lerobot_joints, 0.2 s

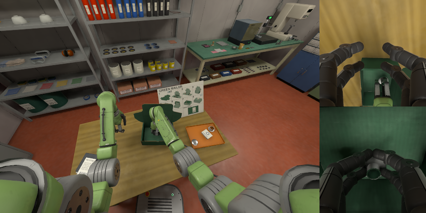R joints -28 11 36 48 141 117 77, 510 29 44, 0 0 -100, -3 100 0, 0, tips 19 -6 146, 18 7 146, -18 20 147, -18 -18 146. L joints 10 -21 76 63 75 -165 -113, 463 264 200, 0 1 -100, 100 3 0, 29, tips 18 23 147, 18 -22 147, -18 -22 147, -18 22 146. Torso joints 796. Base. Camera 112 3 819, 65 1 -76, 2 -100 0
{"right_j1.pos": -27.9, "right_j2.pos": 10.7, "right_j3.pos": 35.8, "right_j4.pos": 48.3, "right_j5.pos": 140.8, "right_j6.pos": 116.6, "right_j7.pos": 77.4, "right_grip.pos": 0, "right_thumb_x.pos": 18.6, "right_thumb_y.pos": -6.3, "right_thumb_z.pos": 146.0, "right_index_x.pos": 18.4, "right_index_y.pos": 6.8, "right_index_z.pos": 145.7, "right_middle_x.pos": -18.4, "right_middle_y.pos": 19.8, "right_middle_z.pos": 146.6, "right_ring_x.pos": -18.4, "right_ring_y.pos": -17.5, "right_ring_z.pos": 146.2, "left_j1.pos": 9.6, "left_j2.pos": -20.6, "left_j3.pos": 76.4, "left_j4.pos": 62.6, "left_j5.pos": 74.9, "left_j6.pos": -165.0, "left_j7.pos": -112.9, "left_grip.pos": 23, "left_thumb_x.pos": 18.1, "left_thumb_y.pos": 22.7, "left_thumb_z.pos": 146.8, "left_index_x.pos": 18.4, "left_index_y.pos": -22.4, "left_index_z.pos": 146.6, "left_middle_x.pos": -18.4, "left_middle_y.pos": -22.5, "left_middle_z.pos": 146.7, "left_ring_x.pos": -18.4, "left_ring_y.pos": 22.1, "left_ring_z.pos": 146.5, "t1.pos": 795.6, "forward.pos": 0.0, "left.pos": 0.0, "turn_left.pos": 0.0}

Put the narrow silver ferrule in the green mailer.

{"right_j1.pos": -27.7, "right_j2.pos": 11.1, "right_j3.pos": 33.5, "right_j4.pos": 48.3, "right_j5.pos": 142.8, "right_j6.pos": 113.1, "right_j7.pos": 79.1, "right_grip.pos": 0, "right_thumb_x.pos": 18.6, "right_thumb_y.pos": -3.8, "right_thumb_z.pos": 144.7, "right_index_x.pos": 18.4, "right_index_y.pos": 3.5, "right_index_z.pos": 144.3, "right_middle_x.pos": -18.4, "right_middle_y.pos": 15.1, "right_middle_z.pos": 144.6, "right_ring_x.pos": -18.4, "right_ring_y.pos": -12.9, "right_ring_z.pos": 144.8, "left_j1.pos": 9.6, "left_j2.pos": -20.6, "left_j3.pos": 76.4, "left_j4.pos": 62.6, "left_j5.pos": 74.9, "left_j6.pos": -165.0, "left_j7.pos": -112.9, "left_grip.pos": 23, "left_thumb_x.pos": 18.1, "left_thumb_y.pos": 22.4, "left_thumb_z.pos": 146.8, "left_index_x.pos": 18.4, "left_index_y.pos": -21.7, "left_index_z.pos": 146.4, "left_middle_x.pos": -18.4, "left_middle_y.pos": -21.9, "left_middle_z.pos": 146.7, "left_ring_x.pos": -18.4, "left_ring_y.pos": 21.8, "left_ring_z.pos": 146.5, "t1.pos": 795.7, "forward.pos": 0.0, "left.pos": 0.2, "turn_left.pos": 0.0}
